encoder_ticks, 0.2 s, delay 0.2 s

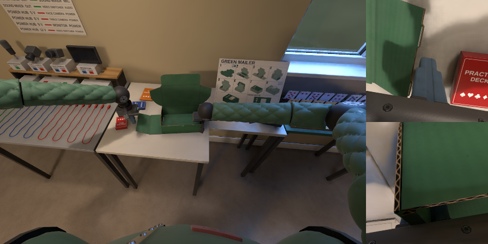R joints 65 39 -97 106 34 -66 79, 761 -110 25, 49 2 -87, -5 100 0, 9. L joints 83 51 -114 101 81 -59 56, 733 293 41, 1 -7 -100, -5 100 -7, 0. Torso joints 761. Base. Head 0 50. Camera 140 1 755, 64 0 -77, 0 -100 0
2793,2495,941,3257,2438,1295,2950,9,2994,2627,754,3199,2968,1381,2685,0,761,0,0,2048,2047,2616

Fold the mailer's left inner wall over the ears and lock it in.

2788,2494,940,3254,2425,1301,2956,7,2951,2643,796,3184,3044,1456,2609,0,760,0,0,2048,2046,2616
